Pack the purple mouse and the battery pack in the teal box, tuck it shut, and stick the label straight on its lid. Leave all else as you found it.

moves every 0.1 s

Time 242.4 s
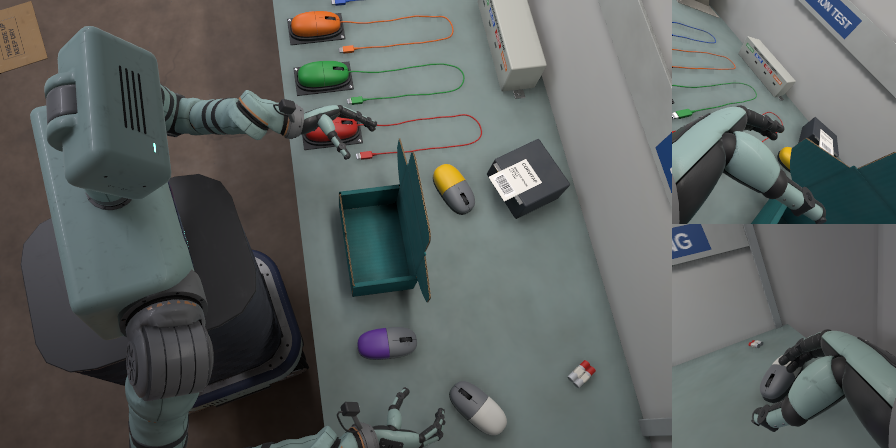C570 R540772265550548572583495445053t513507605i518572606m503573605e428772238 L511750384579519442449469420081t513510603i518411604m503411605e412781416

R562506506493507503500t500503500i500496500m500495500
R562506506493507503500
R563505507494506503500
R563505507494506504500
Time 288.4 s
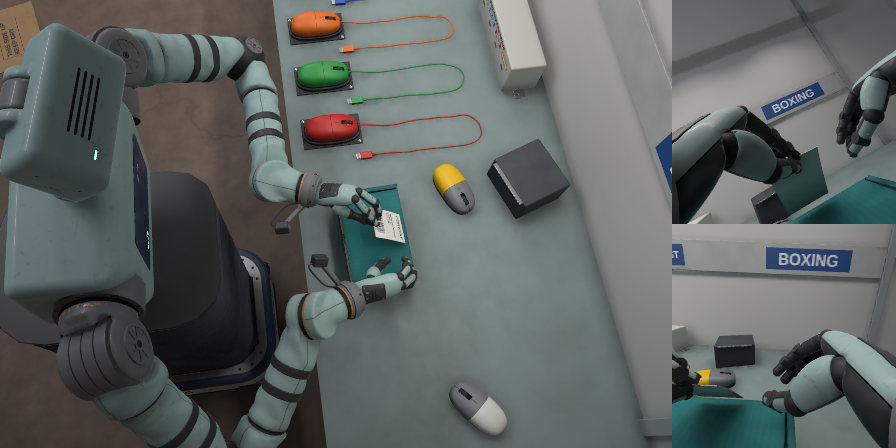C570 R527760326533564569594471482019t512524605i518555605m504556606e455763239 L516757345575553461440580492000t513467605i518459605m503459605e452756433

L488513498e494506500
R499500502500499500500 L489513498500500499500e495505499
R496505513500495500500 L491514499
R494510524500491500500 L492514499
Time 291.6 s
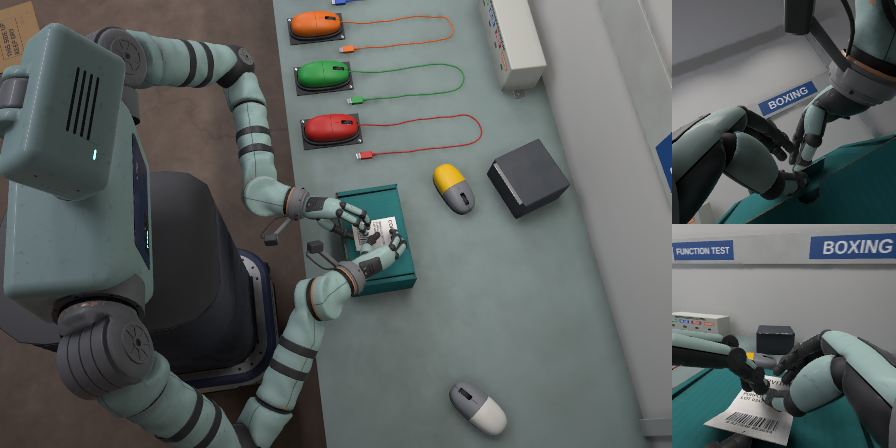C570 R523773343520564575595469501018t514525604i518555605m503555605e458766246 L511770344576552461442581493024t513482604i517446605m503446605e446761432

L496496500t500498500
L495496500
Rt485483500 L493497500t501497500
Rt485482500m500500501 L490496499t502497500
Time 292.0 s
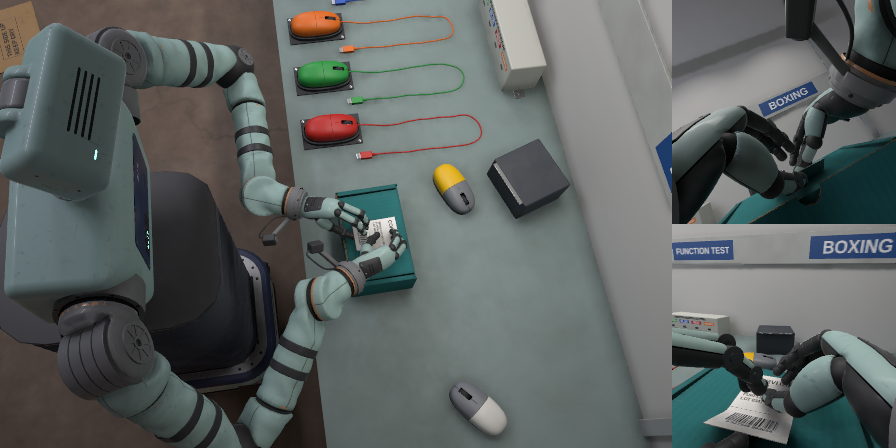C570 R523772343520564575595469501018t514525604i518555605m503555605e458766246 L510769344577552461442581493023t511481604i517445605m503446605e446762432

Rt484482500 L486494498t502497500
R499504499499502501500t484482500m501501500 L483494498t501497500
R500504499500503503500m501501500 L481494497t500497500e494504500
R500504499500503505500 L487486500496498504500e495504498
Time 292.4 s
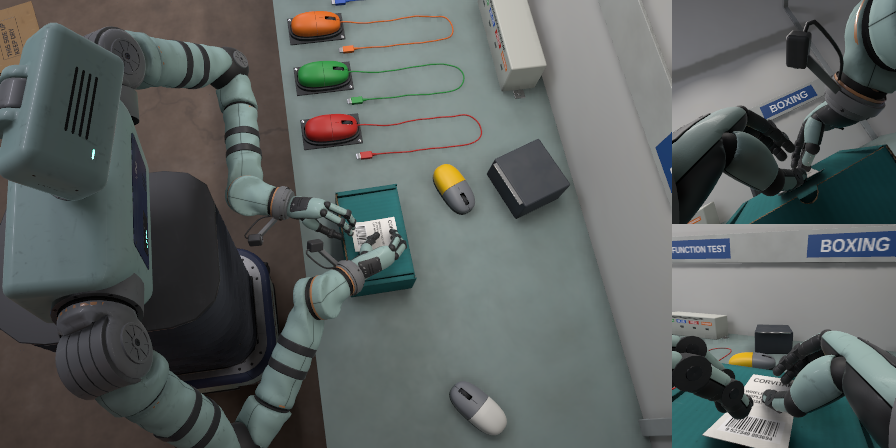C570 R523772343520564575596471499019t514524604i518555605m504555605e457766246 L502767343576552461442581493019t513477604i517445605m503446605e443764432

R499504500500503505500t484481499 L496475504492494508500e496506495
R499499500499501500500 L506474514490492510500
R498492499498497495500m499500500 L514480525489492510500
R493488499498496495500 L519483531488492510500
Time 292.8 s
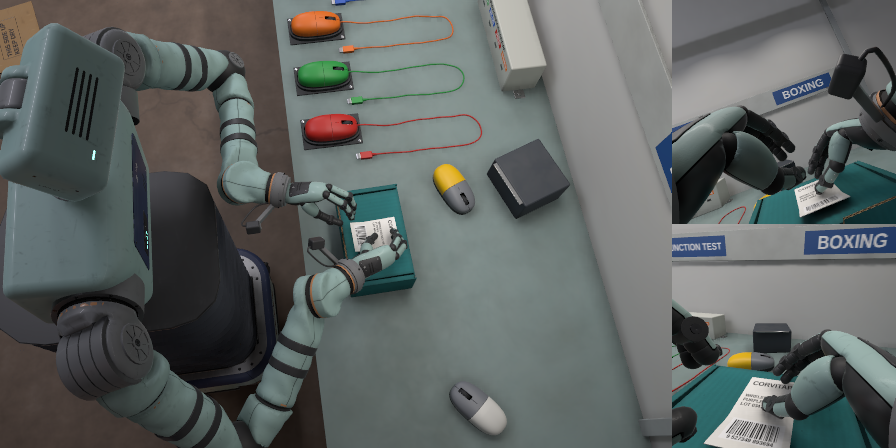C570 R523771343520564574596472499027t508517605i518555605m504556606e458766246 L505758349572557461432570476018t513476604i517445605m503446605e440765432

R487487500t490490498 L520483532488491511500e498496508
R482492499t497496499 L519483531489491511500e501495506
R480497499t508508501 L519483531489491510500e502496505
R485505499t512514501 L519483531489491510500e503496503
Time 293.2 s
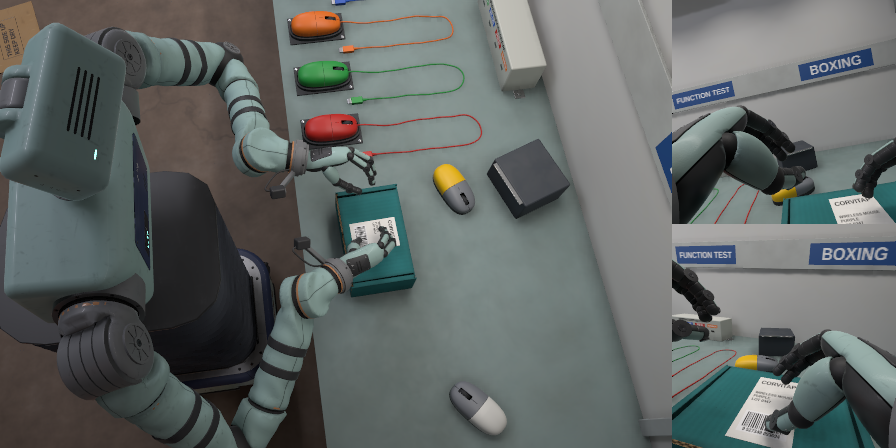C570 R516768343520564574595470500034t501509604i518555605m503556606e455767245 L514751363567562459426552456018t513476604i517445605m503446605e440763435

R493511499t511514501 L518484531489491511500e504496502
R498512500 L512489521493494507500
R499512500t503504500 L504496507497498502500
R499507500 L500498501
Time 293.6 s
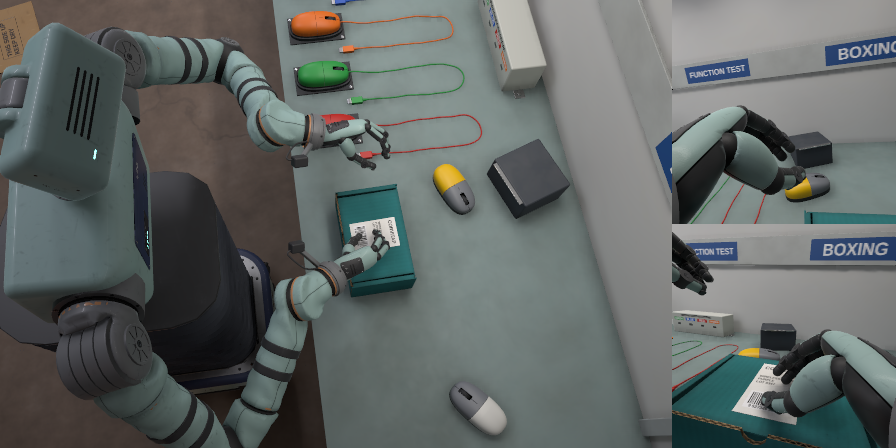C570 R515773342520564574595470501019t515524605i518555605m503556606e452769245 L519747372564564457425538445018t513476604i517445605m503446605e441762436

R499504500t498499500
Rt497498500
Rt496497500
Rt495497500
Rt495496500m500498499
Rt494496500 L500499500
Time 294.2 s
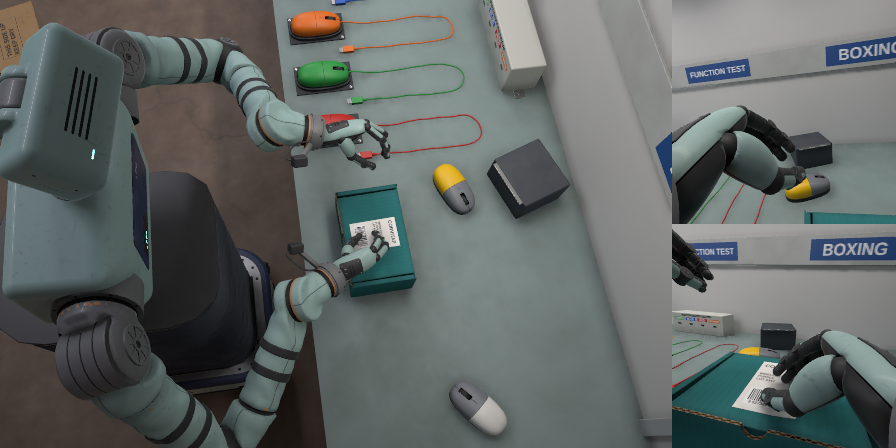C570 R514773342520564574595470500019t516525604i518555605m504557605e452769245 L519747372564564458426538445018t513476604i517445605m503446605e441762436

Rt493496501m500498500 L501500500
Rt494495501m500499500
Rt497501500i500498500
Rt497506499i500495499m500497499
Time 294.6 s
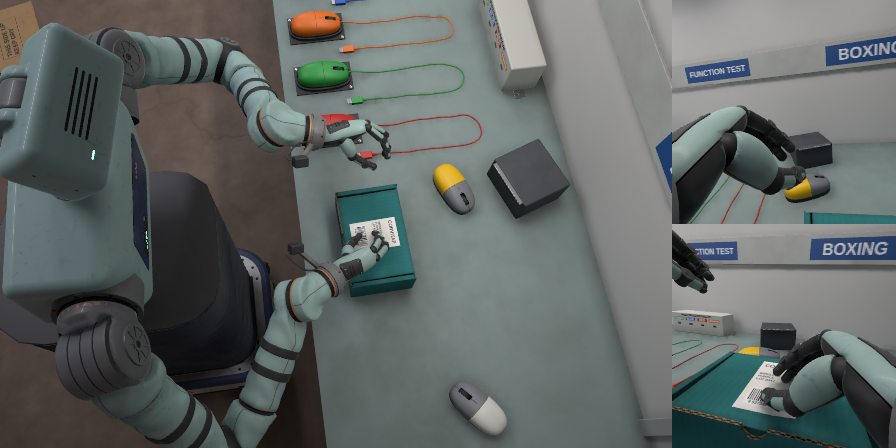C570 R514773342520564574595470500018t516525604i518555605m504557605e452769245 L519747372564564458426538445018t513476604i517445605m503446605e441762436

Rt498507498i500494498
R500497500500502500500t498505499i500497499 Lt500506500i500494500m500494500
R499484497499505499500t498495500i500505500m499502500 Lt500511500i500489500m500488500
R501472490499508498500t499484502i500514502m499509501e503500503 L499498499t500512500i500488500m500487500
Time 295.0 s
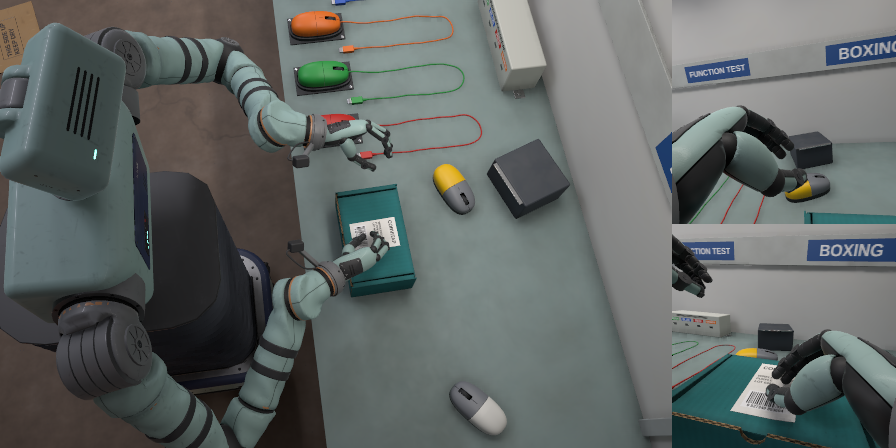C570 R515771342523564573595469497011t514530603i518551604m504555604e451770246 L520748372564564458426538445028t513481604i517440605m503440605e441762436

R508467480499510498500t499481502i500517502m500513501
R514467472499512497500i500512501
R517469468498512497500
R517470468498512497500
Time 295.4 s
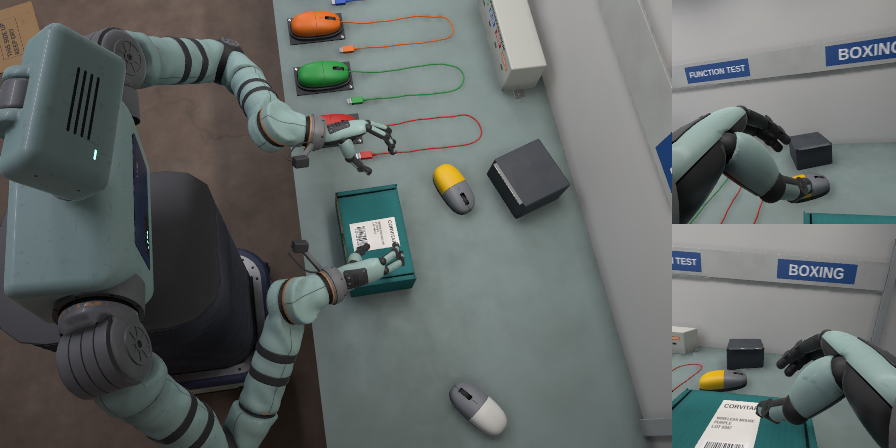C570 R521757330537565567592466483043t513512605i518567606m504568606e453768244 L520747372564564458426538445044t513489604i517432605m503432605e441762436

R518469469499512497500e509492495
R515474474499511497500e509492496
R507485486e505496499
hold
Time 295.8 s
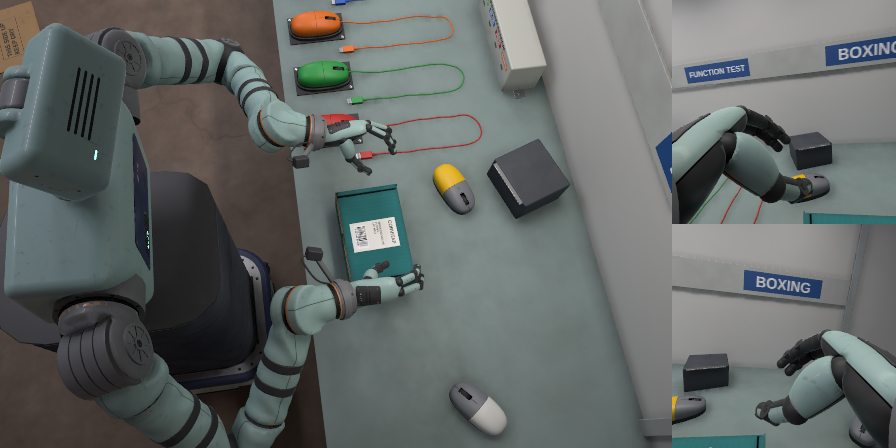C570 R527747320548564560588462470044t513511605i518568606m504568605e456765242 L520747372564564458426538445045t513489604i517432605m503432605e441762436

R499498500
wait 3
L498498500
hold
hold
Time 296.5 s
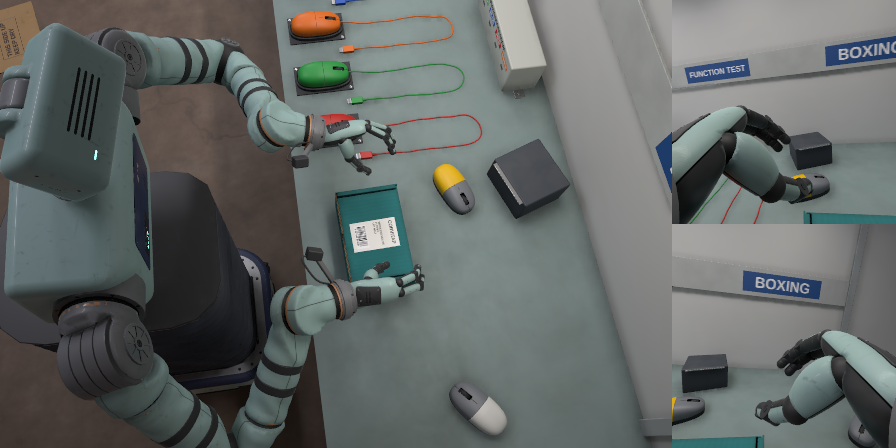C570 R527747320548564560588462470044t513511605i518568606m504568605e456765242 L519747372564564458426538445045t513489604i517432605m503432605e441762436

hold
hold
hold
hold
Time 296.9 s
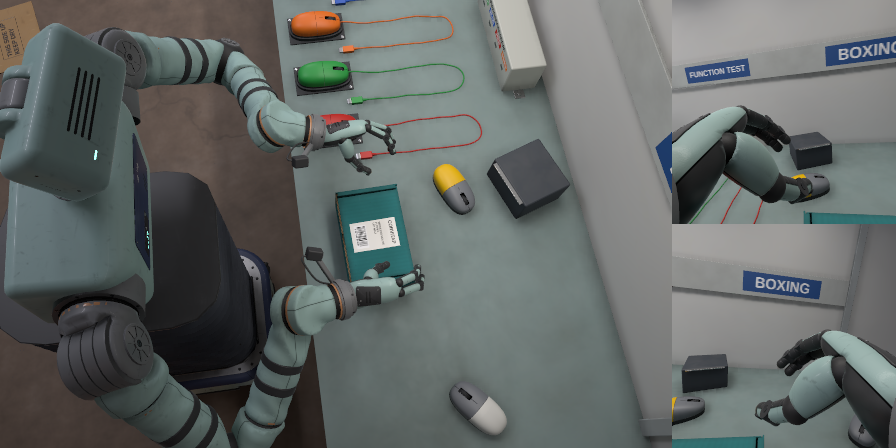C570 R527747320548564560588462470044t513511605i518568606m504568605e456765242 L519747372564564458426538445045t513489604i517432605m503432605e441762436

hold
hold
hold
hold
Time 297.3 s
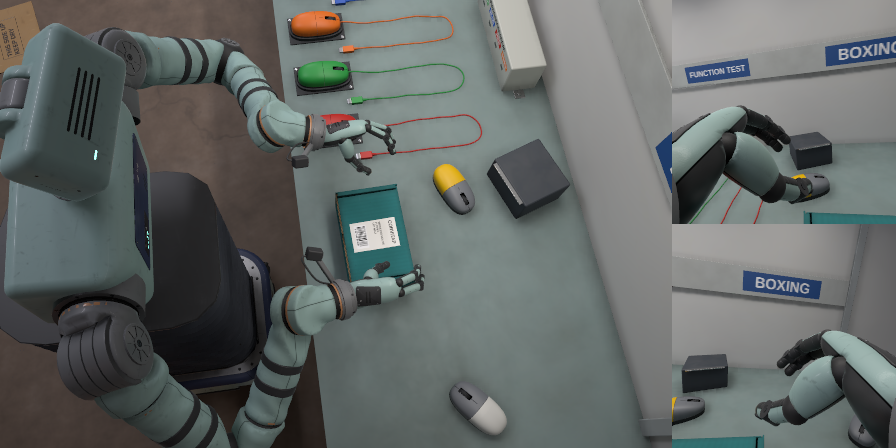C570 R527747320548564560588462470044t513511605i518568606m504568605e456765242 L519747372564564458426538445045t513489604i517432605m503432605e441762436

done
